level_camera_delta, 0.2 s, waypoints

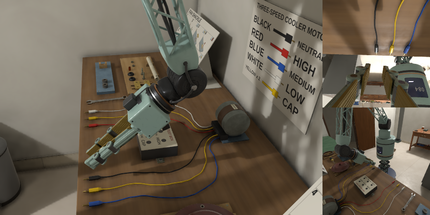R -181 557 623, -73 66 -15, 13 -8 -99, 34. Camera 651, 0 54 84, 100 -1 0

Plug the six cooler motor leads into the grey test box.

R499510500506494507500
